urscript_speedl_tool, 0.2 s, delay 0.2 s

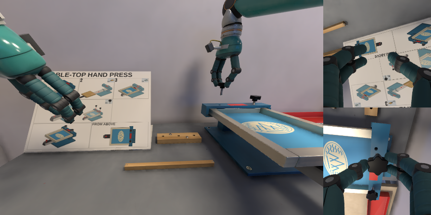R 230 28 415, -1 100 0, -19 0 98, 25, tips 0 -21 145, 12 20 146, -12 22 147. L -210 74 219, 9 88 46, -95 -7 31, 34, tips 0 26 145, 12 -25 146, -12 -25 146. Base. Camera 1071, 0 29 96, 100 0 0

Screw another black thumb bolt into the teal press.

speedl(in_tool([0.006, -0.011, 0.072, -0.09, -0.11, -0.01]), a=5) # right
rq_move(235) # right
set_thumb([0.000, 0.000, 0.000]) # right
set_index([0.000, 0.000, 0.000]) # right
set_middle([0.000, 0.000, 0.000]) # right
speedl(in_tool([0.000, 0.000, 0.000, 0.00, 0.00, 0.00]), a=5) # left
rq_move(186) # left
set_thumb([0.000, 0.000, 0.000]) # left
set_index([0.000, 0.000, 0.000]) # left
set_middle([0.000, 0.000, 0.000]) # left
set_base([0.000, 0.000, 0.00])
